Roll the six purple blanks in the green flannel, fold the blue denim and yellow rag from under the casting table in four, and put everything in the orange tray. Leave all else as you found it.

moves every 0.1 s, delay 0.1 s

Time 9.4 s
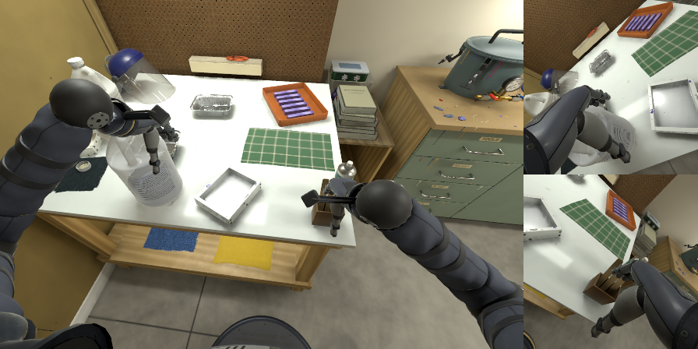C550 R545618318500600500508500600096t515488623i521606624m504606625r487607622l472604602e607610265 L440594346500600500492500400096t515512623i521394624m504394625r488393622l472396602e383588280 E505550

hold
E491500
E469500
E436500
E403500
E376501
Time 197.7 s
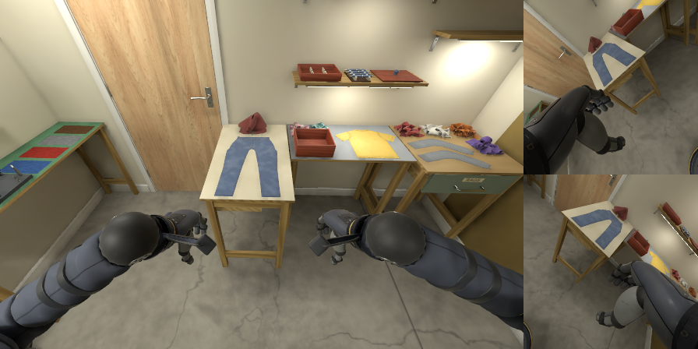C542 R541618316500600500485500599060t515509624i521584625m504584626r487585622l473587610e617600271 L461618316500600500487500401059t515490624i521416625m504416625r487415622l472413609e392610267 E500542

hold
E499500
E484504
E456511
E427518
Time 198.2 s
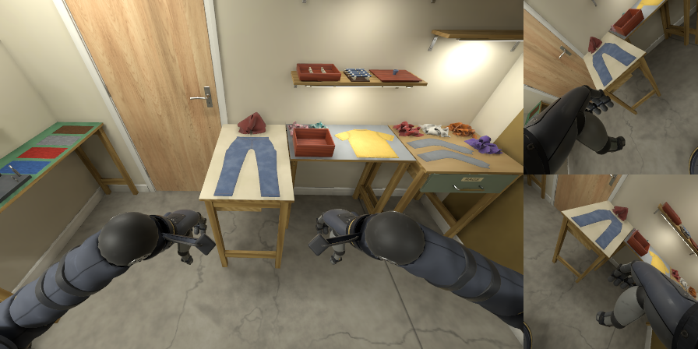C543 R538618318500600500482500598060t515509624i521584625m504584626r487585622l473587610e616600275 L459618315500600500490500400059t515490624i521416625m504416625r487415622l472413609e391610264 E498542

E412521
E419520
E445513
hold
hold
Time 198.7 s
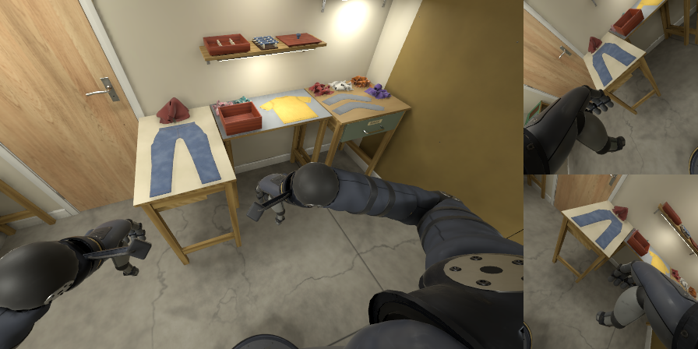C548 R503616326500600500447500585060t515509624i521584625m504584626r487585622l473587610e590598315 L430616293500600500528500404059t515490624i521416625m504416625r487415622l472413609e386608221 E476548

hold
hold
hold
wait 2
B502500497
B506500490
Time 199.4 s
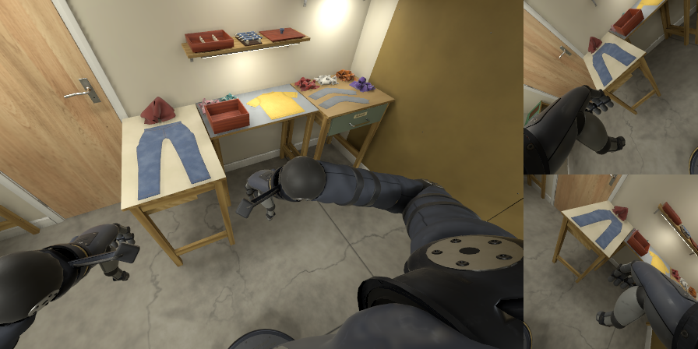C548 R500616326500600500445500583060t515509624i521584625m504584626r487585622l473587610e589598317 L428616292500600500530500405059t515490624i521416625m504416625r487415622l472413609e386608219 E475548

B511500482
B515500475
R500501503 B519499469
B523499462
L501500501 B527499457
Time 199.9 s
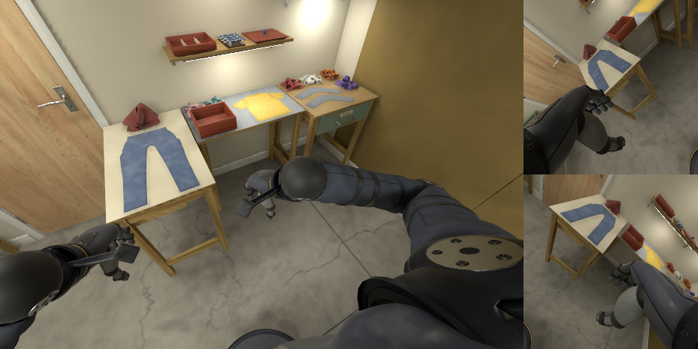C548 R501616326500600500445500583060t515509624i521584625m504584626r487585622l473587610e589598317 L428616292500600500530500405059t515490624i521416625m504416625r487415622l472413609e386608219 E475548

B531499452
B534498445
B537498438
R501501502 L501500502 B541497435
B544497431
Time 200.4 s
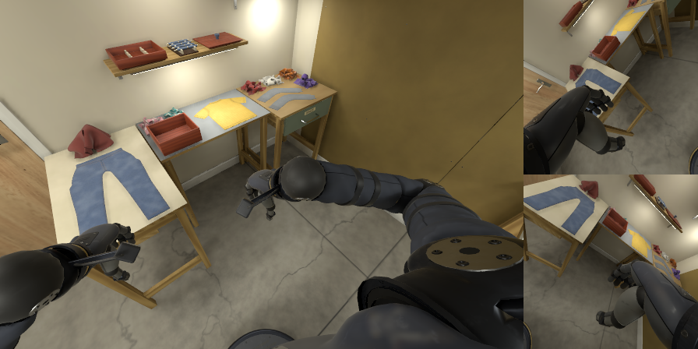C548 R501616326500600500445500583060t515509624i521584625m504584626r487585622l473587610e589598317 L429616292500600500530500405059t515490624i521416625m504416625r487415622l472413609e386608219 E475548

B546497427
R501500501 B547497424
B549496421
B551496418
B552496417
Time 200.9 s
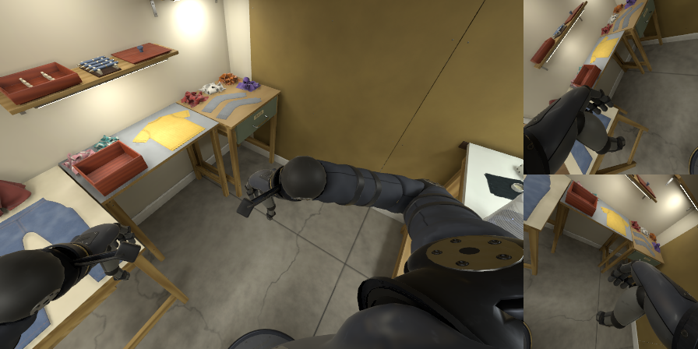C548 R501616326500600500445500583060t515509624i521584625m504584626r487585622l473587610e589598317 L429616292500600500530500405059t515490624i521416625m504416625r487415622l472413609e387608220 E475548

B553496417
L501500501 B553495415
B553495415
B552495417
B551496420
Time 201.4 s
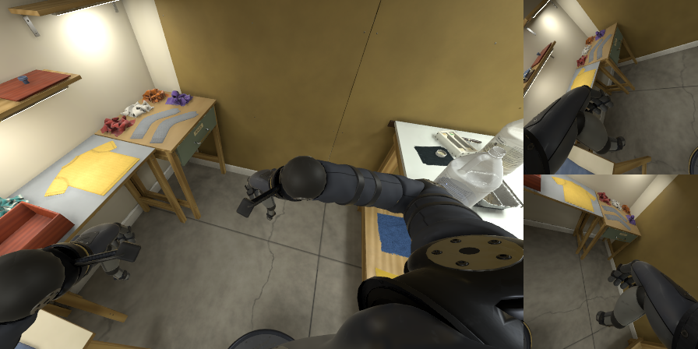C548 R501616326500600500445500583060t515509624i521584625m504584626r487585622l473587610e590598317 L429616292500600500530500405059t515490624i521416625m504416625r487415622l472413609e387608219 E475548

B550496421
B549496422
B548496424
B545496428
B543496433
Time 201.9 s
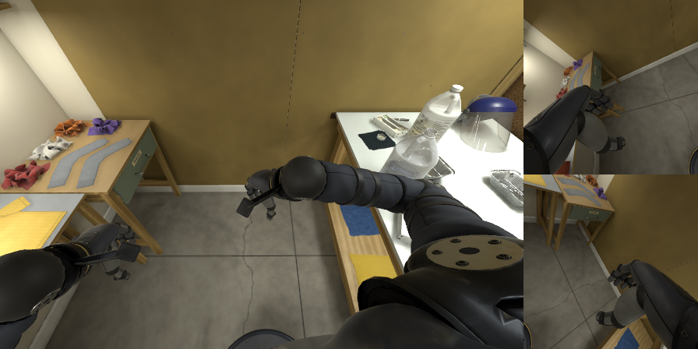C548 R501616326500600500445500583060t515509624i521584625m504584626r487585622l473587610e590597316 L429616292500600500530500405059t515490624i521416625m504416625r487415622l472413609e387608219 E475548

B540497438
B537497443
B533497447
B529498454
B526498462
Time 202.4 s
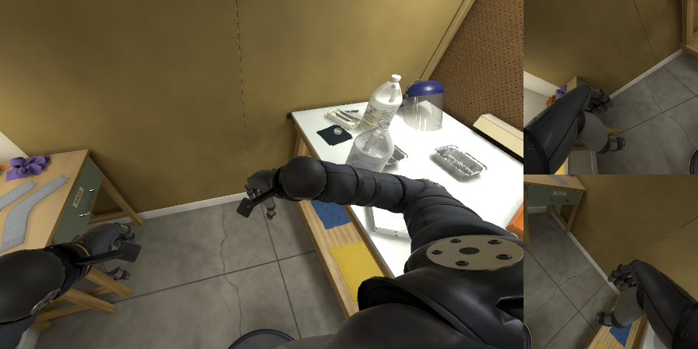C548 R501616326500600500445500583060t515509624i521584625m504584626r487585622l473587610e589597316 L429616292500600500530500405059t515490624i521416625m504416625r487415622l472413609e387608219 E475548

R500499498 L500499498 B522498468
B518498474
B514499481
L500500498 B510499487
L500500498 B505499493
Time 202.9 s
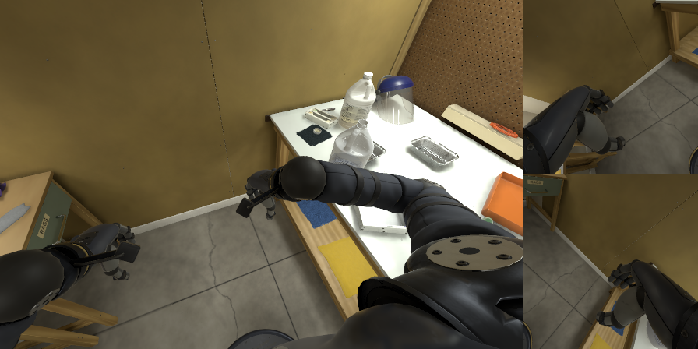C548 R501616326500600500445500583060t515509624i521584625m504584626r487585622l473587610e589598316 L429616292500600500530500405059t515490624i521416625m504416625r487415622l472413609e386608219 E475548

R500500498 B502499497
B506499498
B515499498
B524499500
B532499506
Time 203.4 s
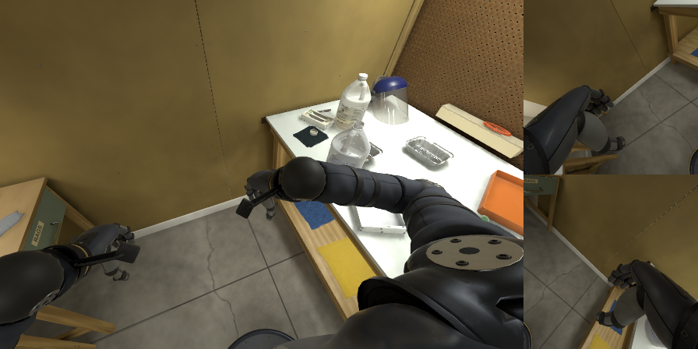C548 R500616326500600501445499583060t515509624i521584625m504584626r487585622l473587610e588598319 L428616292500600500530500405059t515490624i521416625m504416625r487415622l472413609e385608221 E475548

B540500510
B547500511
B553501510
B558501509
B563501509
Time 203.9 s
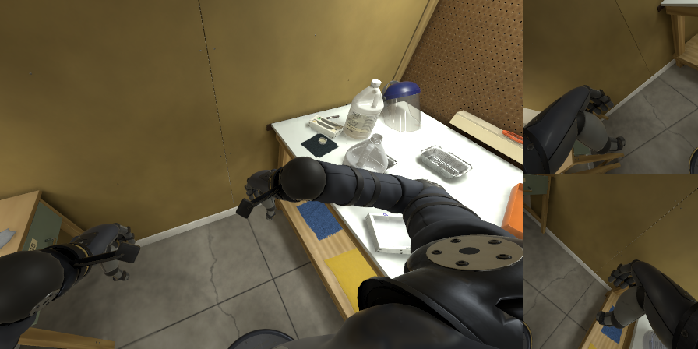C548 R500616326500600500445500583060t515509624i521584625m504584626r487585622l473587610e589598318 L428616292500600500530500405059t515490624i521416625m504416625r487415622l472413609e386608220 E475548

B567501507
B569502507
R499500501 B571502506
B572502504
B571502501
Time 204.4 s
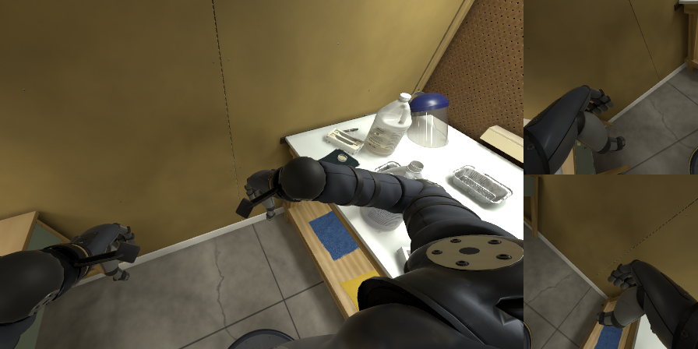C548 R501616326500600500445500583060t515509624i521584625m504584626r487585622l473587610e589598317 L429616292500600500530500405059t515490624i521416625m504416625r487415622l472413609e386608219 E475548

B569502501
B567502500
B563502498
B558501497
B553501497
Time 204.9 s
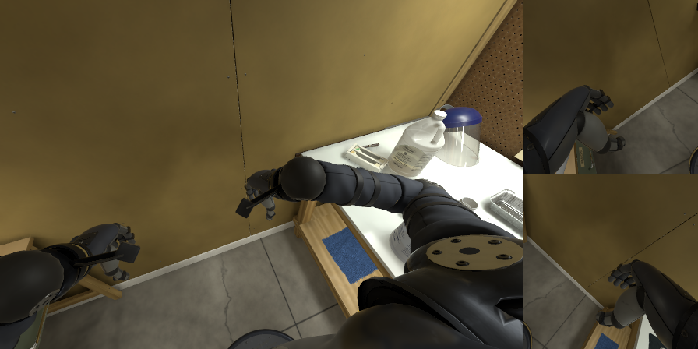C548 R501616326500600500445500583060t515509624i521584625m504584626r487585622l473587610e589598316 L429616292500600500530500405059t515490624i521416625m504416625r487415622l472413609e387608218 E475548

B547501498
L501499498 B540501498
B532501497
B524501497
B516501498
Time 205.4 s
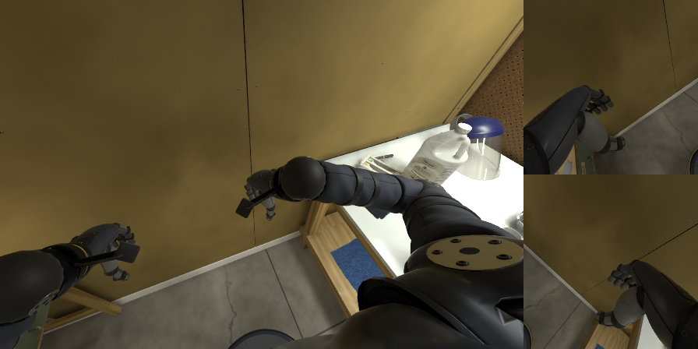C548 R501616325500600500445500583060t515509624i521584625m504584626r487585622l473587610e589598316 L429616292500600499530499405059t515490624i521416625m504416625r487415622l472413609e387608218 E475548

hold
hold
hold
hold
hold
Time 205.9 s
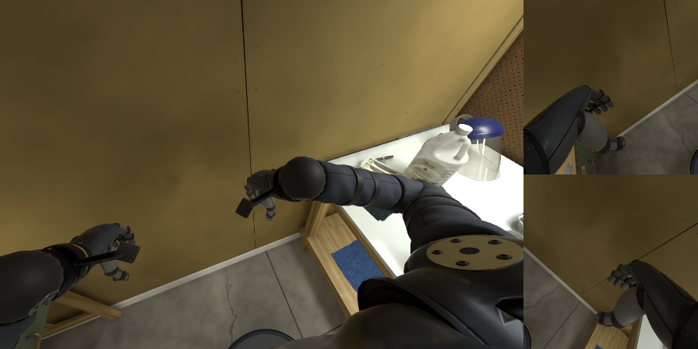C548 R500616326500600500445500583060t515509624i521584625m504584626r487585622l473587610e588598318 L428616292500600500530500405059t515490624i521416625m504416625r487415622l472413609e386608219 E475548

hold
hold
hold
hold
B500500500 E505498
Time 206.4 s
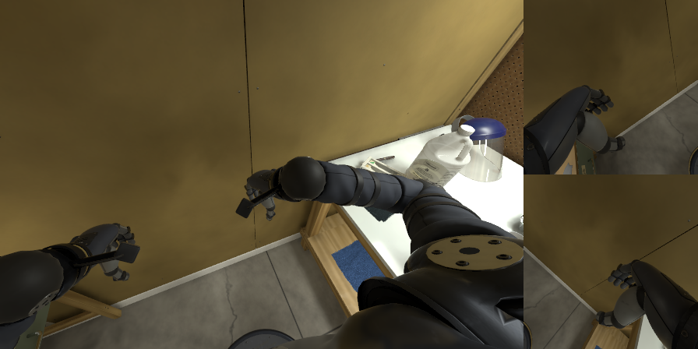C548 R500616326500600500445500583060t515509624i521584625m504584626r487585622l473587610e589598317 L428616292500600500530500405059t515490624i521416625m504416625r487415622l472413609e386608219 E475548

E521489
E539479
E547474
E536480
hold
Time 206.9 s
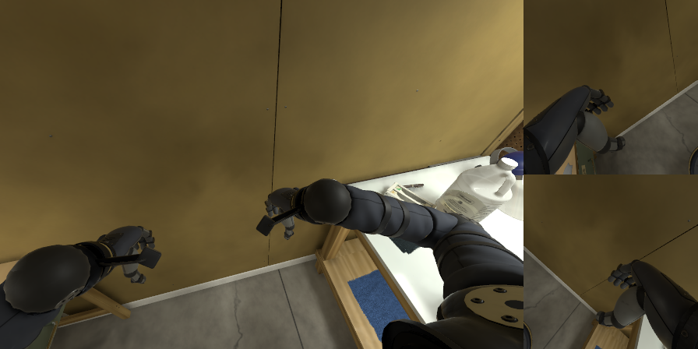C543 R516618324500600500459500591060t515509624i521584625m504584626r487585622l473587610e602600300 L440618302500600500514500401059t515490624i521416625m504416625r487415622l472413609e386610237 E485543

hold
hold
hold
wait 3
B500500496
B500500489
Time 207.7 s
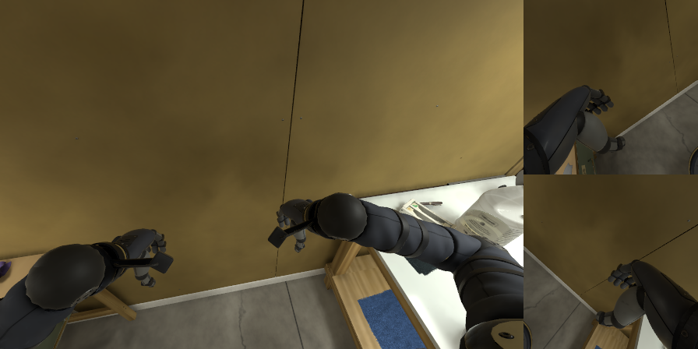C542 R519618323500600500462500592060t515509624i521584625m504584626r487585622l473587610e604600297 L442618304500600500511500401059t515490624i521416625m504416625r487415622l472413609e386610240 E486542

B500500480
B500500472
B500500464
R501500500 B500500457
R501500500 L501500500 B500500450
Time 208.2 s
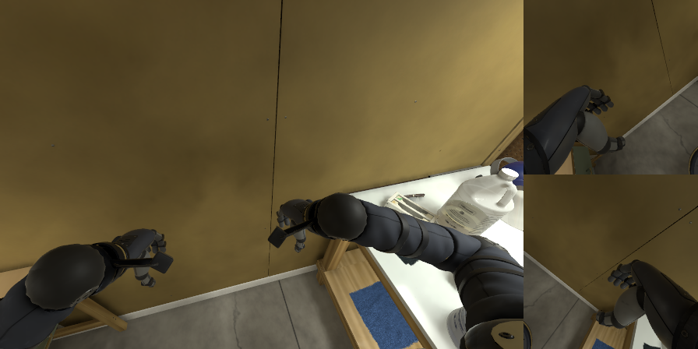C542 R519618323500600500462500592060t515509624i521584625m504584626r487585622l473587610e605600296 L442618304500600500511500401059t515490624i521416625m504416625r487415622l472413609e387610242 E486542

R501500500 B500500444
R501500500 B500500438
B500500433
L501500500 B501500428
B501500424
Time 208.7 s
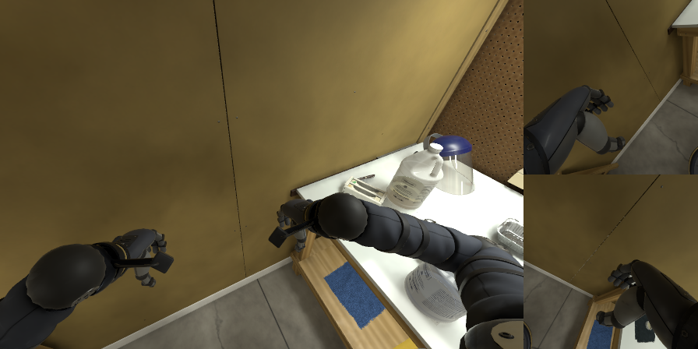C542 R519618323500600500462500592060t515509624i521584625m504584626r487585622l473587610e606600295 L442618304500600500511500401059t515490624i521416625m504416625r487415622l472413609e387610244 E486542

L501500501 B500500420
B500500418
R501500499 L501499499 B500500417
B501500416
B501500415
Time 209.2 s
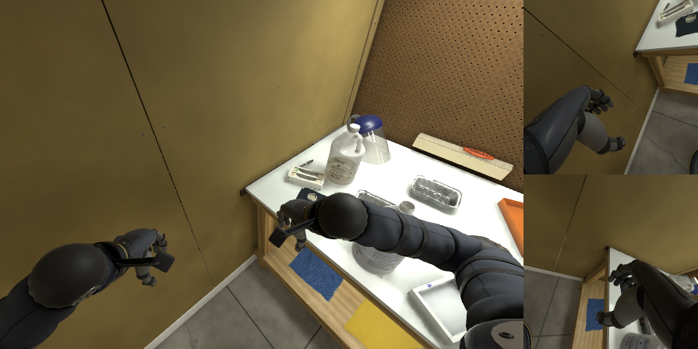C542 R519619323500600500462500592060t515509624i521584625m504584626r487585622l473587610e607600294 L442618304500600500511500401059t515490624i521416625m504416625r487415622l472413609e387610244 E486542

B501500416
B500500417
B500500420
B500500423
B500500427
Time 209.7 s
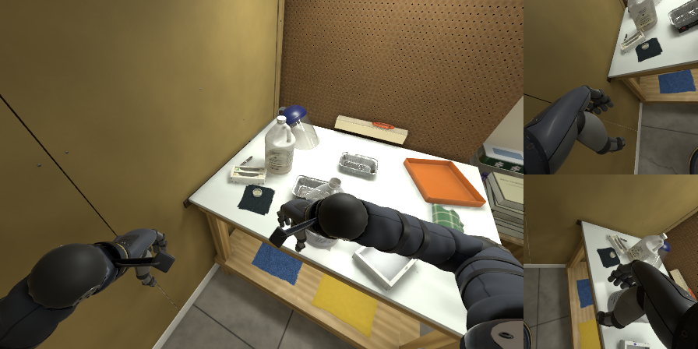C542 R519619323500600500462500592060t515509624i521584625m504584626r487585622l473587610e607600294 L442618304500600500511500401059t515490624i521416625m504416625r487415622l472413609e387610244 E486542

B500500431
L499500500 B501500437
B501500443
B500500449
L499500499 B500500455
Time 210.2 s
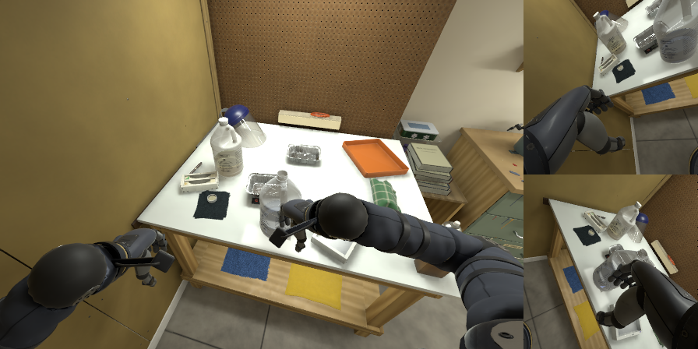C542 R519619323500600500462500592060t515509624i521584625m504584626r487585622l473587610e606600295 L442618304500600500511500401059t515490624i521416625m504416625r487415622l472413609e387610243 E486542

R499499499 B500500463
B501500471
B500500479
B500500487
R499500500 L499500500 B500500494
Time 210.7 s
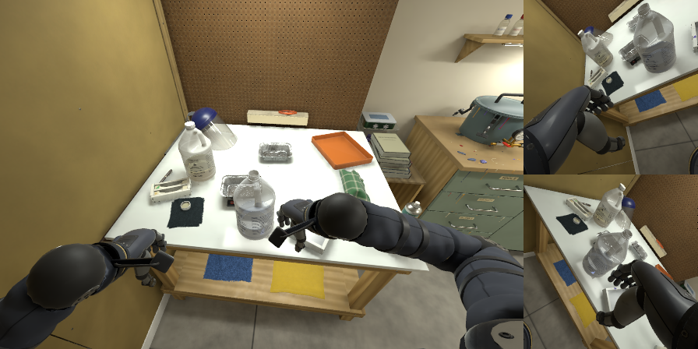C542 R519618323500600500462500592060t515509624i521584625m504584626r487585622l473587610e604600297 L442618304500600500511500401059t515490624i521416625m504416625r487415622l472413609e386610241 E486542

L499500499
hold
hold
hold
hold
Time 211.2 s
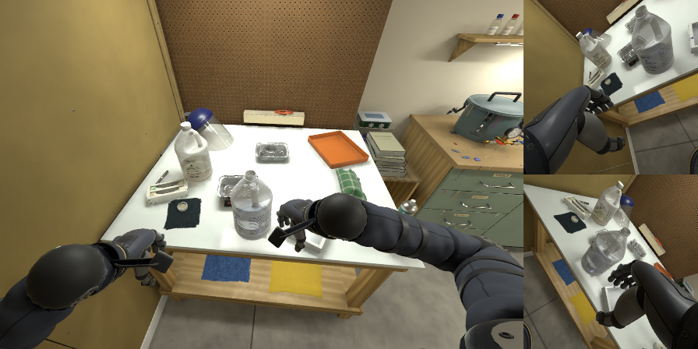C542 R519618323500600500462500592060t515509624i521584625m504584626r487585622l473587610e604600297 L442618304500600500511500401059t515490624i521416625m504416625r487415622l472413609e386610240 E486542

R500501500 L500501500
R500503500e500503500 L500503500e500503500
R500507500e500507500 L500507500e500507501
R500510500e500511500 L500510500e500511501
R500514500e500514500 L500513500e500514500
R500517500e500518500 L500517500e500518500
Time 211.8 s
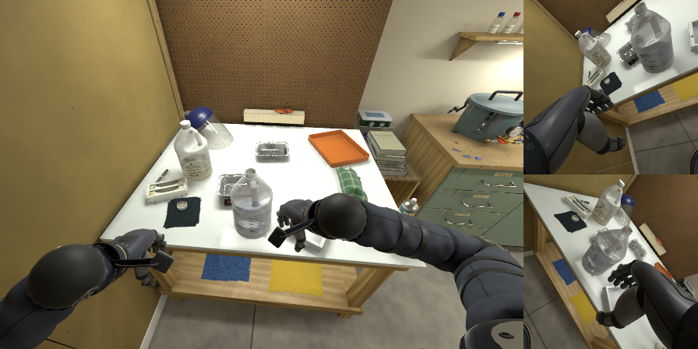C542 R519619323500600500462500592060t515509624i521584625m504584626r487585622l473587610e604601297 L442618304500600500511500401059t515490624i521416625m504416625r487415622l472413609e386611240 E486542

R500520500e500520500 L500521500e500521500
R500523500e501522499 L500524500e500522498
R500526500e502522497 L500526500e500522496
R500524499e501521498 L500523500e500521498
R501522499e501521499 L500521500e500520499
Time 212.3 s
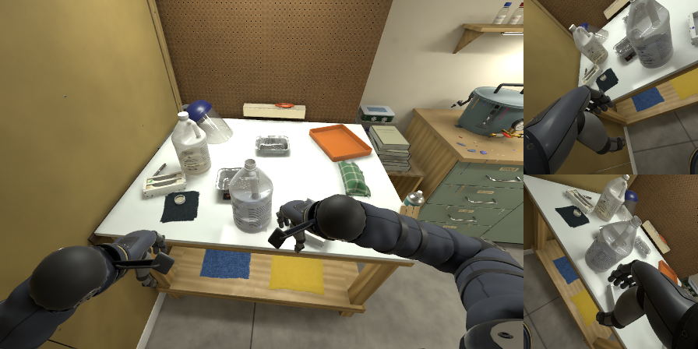C542 R519620323500600500462500592060t515509624i521584625m504584626r487585622l473587610e604602296 L442620304500600500511500401059t515490624i521416625m504416625r487415622l472413609e386611239 E486542

R500520500e500521500 L500520500e500520500
R500520500e500520500 L500521499e500520500
R500519500e500520501 L500519499e500520501
R500520500e500520501 L500519500e500521501
R500521500e500521500 L500521500e500521500
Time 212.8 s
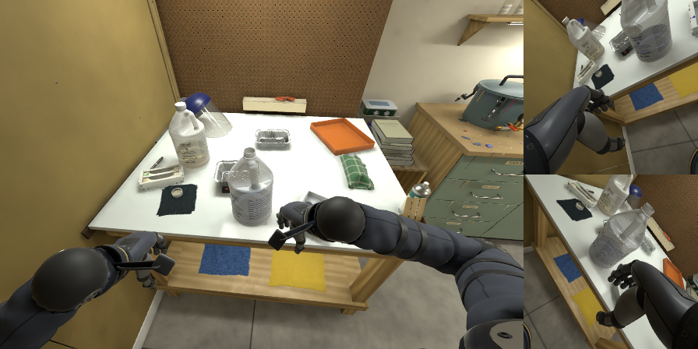C542 R519620323500600500462500592060t515509624i521584625m504584626r487585622l473587610e604602297 L442620304500600500511500401059t515490624i521416625m504416625r487415622l472413609e386611239 E486542

R500520500e500521500 L500521500e500521500
R500521500e500521500 L500521500e500521500
R500520500e500521500 L500520500e500521501
R500520500e500521500 L500520500e500521501
R500521500e500521500 L500521500e500521500
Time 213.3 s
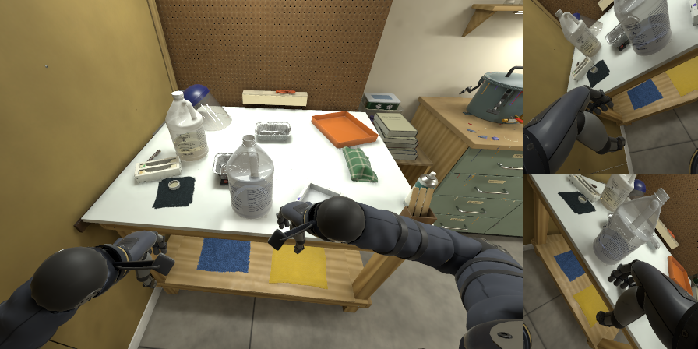C542 R519620323500600500462500592060t515509624i521584625m504584626r487585622l473587610e604602297 L442620304500600500511500401059t515490624i521416625m504416625r487415622l472413609e386611239 E486542

R500521500e500521500 L500521500e500521500
R500521500e500521500 L500520500e500521500
R500520500e500520500 L500519500e500520501
R500519500e500520500 L500520500e500520501
R500521500e500521500 L500521500e500521499
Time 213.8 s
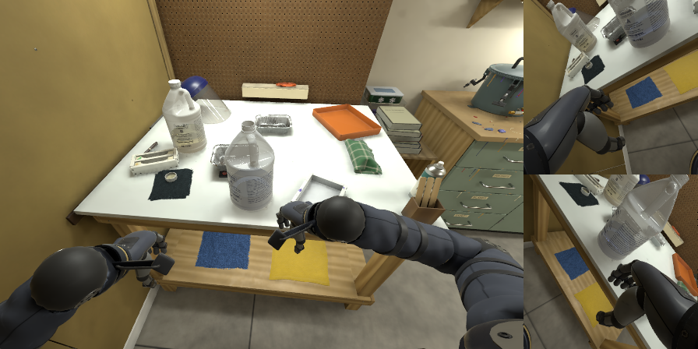C542 R519620323500600500462500592060t515509624i521584625m504584626r487585622l473587610e604602297 L442620304500600500511500401059t515490624i521416625m504416625r487415622l472413609e386611239 E486542

R500521500e500521500 L500521500e500521500
R500520500e500521501 L500520500e500521501
R500520500e500521500 L500521499e500521500
R500521500e500521499 L500521500e500521499
R500520499e500520500 L500520500e500520500
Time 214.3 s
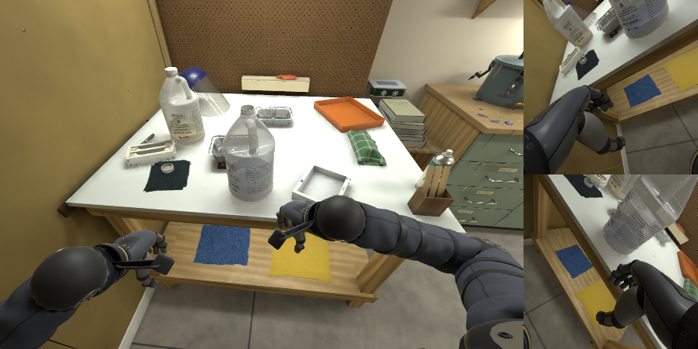C542 R519620323500600500462500592060t515509624i521584625m504584626r487585622l473587610e604602296 L442620304500600500511500401059t515490624i521416625m504416625r487415622l472413609e386611239 E486542

R500520500e500520500 L500520500e500520500
R500519500e500520501 L500519500e500520501
R500521500e500521500 L500520500e500520500
R500520500e500520500 L500520500e500520500
R500521500e500520500 L500521499e500520500
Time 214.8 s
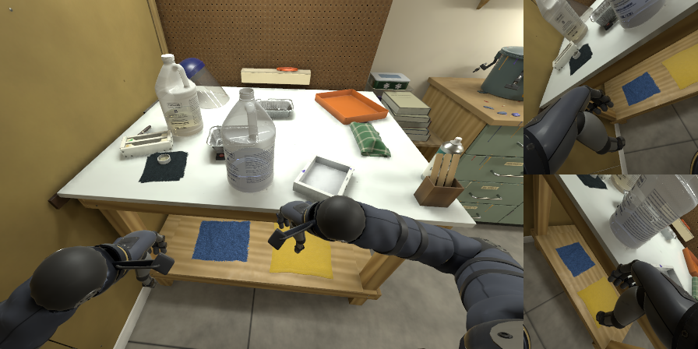C542 R519620323500600500462500592060t515509624i521584625m504584626r487585622l473587610e604602296 L442620304500600500511500401059t515490624i521416625m504416625r487415622l472413609e386611239 E486542

R500520500e500520500 L500520500e500521500
R500519500e500520500 L500519500e500520501
R500520500e500520500 L500520500e500520500
R500520500e500520500 L500520500e500520500
R500519499e500520500 L500519500e500520501
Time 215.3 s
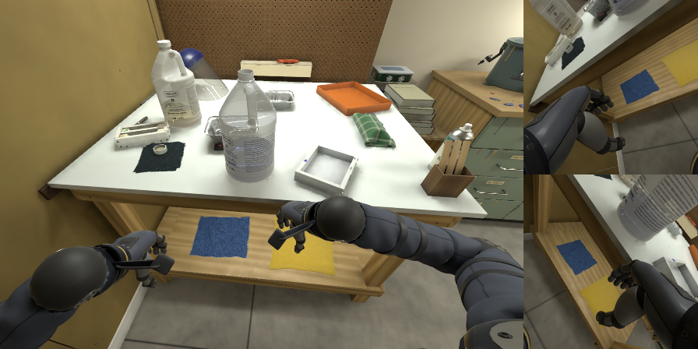C542 R519620323500600500462500592060t515509624i521584625m504584626r487585622l473587610e604602297 L442620304500600500511500401059t515490624i521416625m504416625r487415622l472413609e386611239 E486542

R500516499e499519502 L500517500e500519503
R500513500e498518503 L500514500e500518505
R500510500e499513502 L500509500e500513503
R500506500e500507500 L500506500e500507501
R500503500
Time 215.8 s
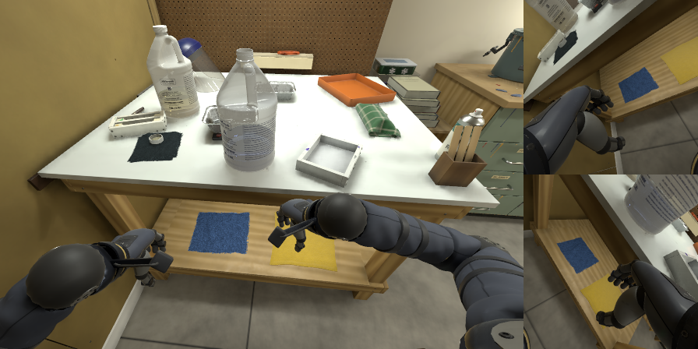C542 R519618323500600500462500592060t515509624i521584625m504584626r487585622l473587610e604600297 L442618304500600500511500401059t515490624i521416625m504416625r487415622l472413609e386610240 E486542

hold
hold
hold
hold
R500503500e500503500 L500504499e500504500
R500507500e500507500 L500508500e500508500
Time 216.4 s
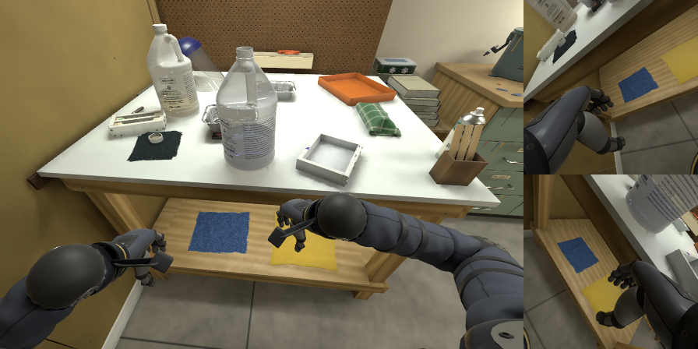C542 R519619323500600500462500592060t515509624i521584625m504584626r487585622l473587610e604600297 L442618304500600500511500401059t515490624i521416625m504416625r487415622l472413609e386610240 E486542

R500511500e500511500 L500511500e500512501
R500514500e500515500 L500514500e500515501
R500518500e500518500 L500518500e500518501
R500521500e500521500 L500521500e500521500
R500524500e501523499 L500524500e500523499
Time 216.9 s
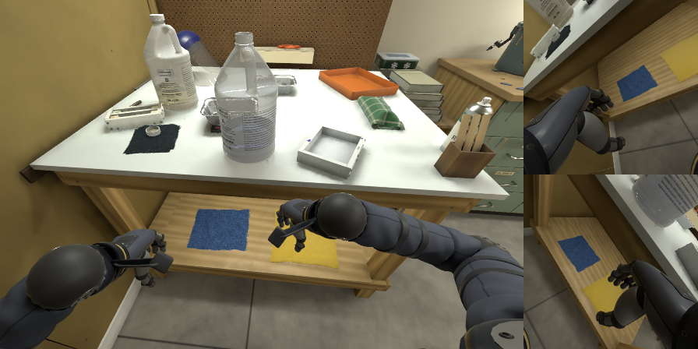C542 R519619323500600500462500592060t515509624i521584625m504584626r487585622l473587610e604600297 L442618304500600500511500401059t515490624i521416625m504416625r487415622l472413609e386610240 E486542

R500527500e501524497 L500527500e500524497
R500527500e501523497 L500527500e500523496
R500523500e501521499 L500523500e500521498
R500521500e500520500 L500520500e500520500
R500520500e500521500 L500520500e500520500
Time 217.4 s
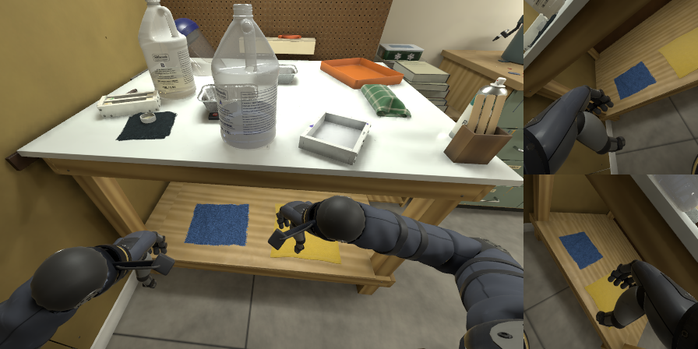C542 R519620323500600500462500592060t515509624i521584625m504584626r487585622l473587610e604600297 L442620304500600500511500401059t515490624i521416625m504416625r487415622l472413609e386610239 E486542

R500520500e500521500 L500519500e500520501
R500520500e500520500 L500520500e500521500
R500520500e500520500 L500520500e500521500
R500521500e500521500 L500521500e500521500
R500520500e500521500 L500520500e500521501
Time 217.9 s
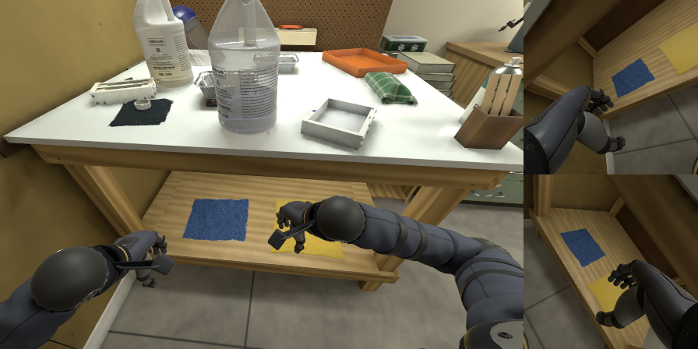C542 R519620323500600500462500592060t515509624i521584625m504584626r487585622l473587610e604601297 L442620304500600500511500401059t515490624i521416625m504416625r487415622l472413609e386610239 E486542

R500520499e500521500 L500520500e500520501
R500521500e500521500 L500521500e500521500
R500521500e500521500 L500521499e500521500
R500520500e500521500 L500520499e500521500
R500521500e500520499 L500521500e500521500
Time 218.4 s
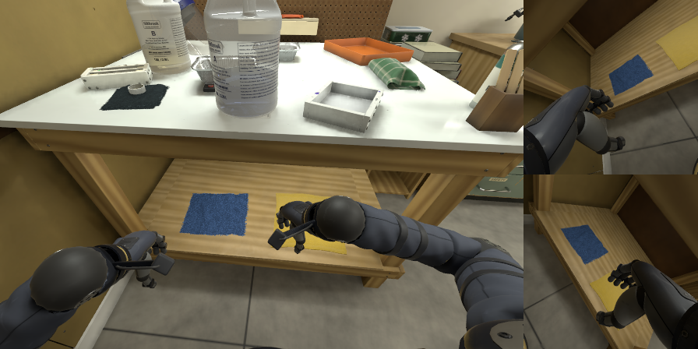C542 R519620323500600500462500592060t515509624i521584625m504584626r487585622l473587610e604601297 L442620304500600500511500401059t515490624i521416625m504416625r487415622l472413609e386610239 E486542

R500521500e501521500 L500521500e500521500
R500520500e500521500 L500521500e500521501
R500521500e500521500 L500521500e500521500
R500521500e500521500 L500521500e500521500
R501521500e500521500 L500521500e500521500
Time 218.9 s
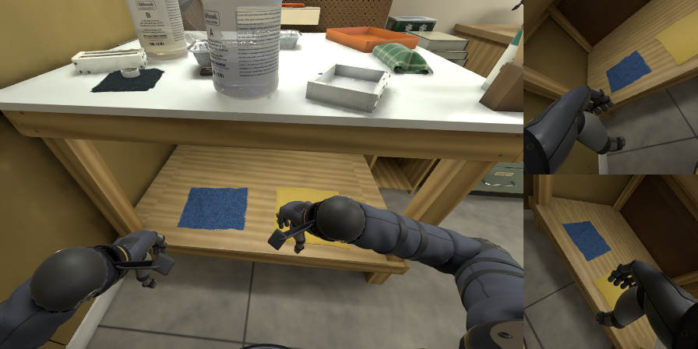C542 R519620323500600500462500592060t515509624i521584625m504584626r487585622l473587610e604601297 L442620304500600500511500401059t515490624i521416625m504416625r487415622l472413609e386610239 E486542

R500521500e500521500 L500521500e500521500
R500520500e500521500 L500520500e500521501
R500520500e500521500 L500520500e500521501
R500522500e500521500 L500522500e500521500
R500521500e500521500 L500521500e500521500
